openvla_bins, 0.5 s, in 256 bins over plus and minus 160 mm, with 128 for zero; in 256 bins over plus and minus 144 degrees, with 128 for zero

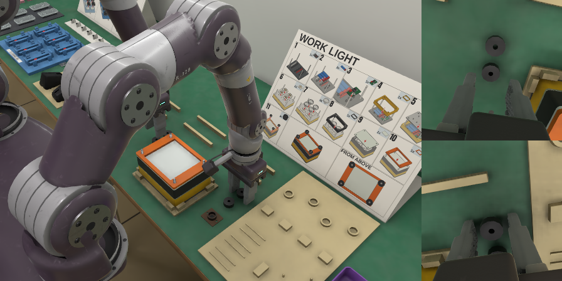R 73 123 947, 0 74 68, 66 50 -55, 38. L -147 -34 1057, 1 74 67, 66 50 -56, 38. Base. Camera 1543, 0 -74 -67

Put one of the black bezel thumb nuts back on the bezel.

128 128 128 128 128 128 44 128 128 128 128 128 128 102 128 128 128
